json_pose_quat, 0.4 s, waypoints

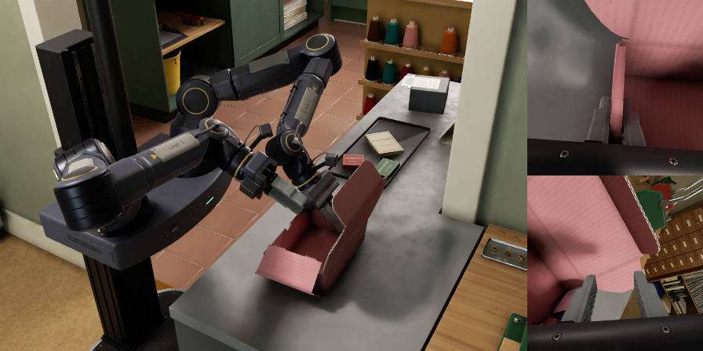R 520 -76 197, 90 4 -43, 41 -42 81, 41. L 531 105 28, 67 2 -74, 3 -100 0, 9. Base. Camera 1002 -901 888, -47 69 -55, 84 54 -4
{"right": {"position": [0.520, -0.076, 0.197], "rotation": [0.272, 0.706, 0.466, 0.459], "gripper": 0.041}, "left": {"position": [0.531, 0.105, 0.028], "rotation": [0.005, -0.934, -0.014, -0.358], "gripper": 0.009}, "base": [0.000, 0.000, 0.000]}

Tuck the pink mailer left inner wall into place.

{"right": {"position": [0.522, -0.134, 0.167], "rotation": [0.027, 0.858, 0.251, 0.447]}, "left": {"position": [0.531, 0.105, 0.016], "rotation": [0.004, -0.933, -0.015, -0.358], "gripper": 0.008}}
